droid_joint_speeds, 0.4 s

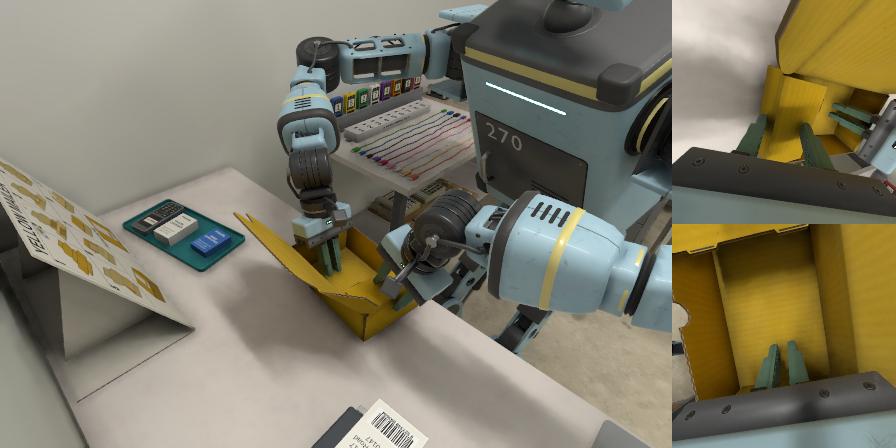R joints 114 29 -107 93 98 -57 -41, 507 -72 817, -5 31 -95, 98 18 1, 12. L joints 112 38 -97 108 88 -60 77, 480 78 872, 5 -38 -92, 12 -92 38, 46. Torso joints 405. Base. Camera 817 441 1380, -42 -68 -60, -86 51 3

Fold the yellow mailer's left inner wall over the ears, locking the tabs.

[0.00, 0.00, 0.00, 0.00, 0.00, 0.00, 0.00, 0.89, 0.32, -0.62, -0.44, 0.14, -0.69, -0.71, 0.92, 0.65, 0.000, 0.000, 0.000, 0.000]
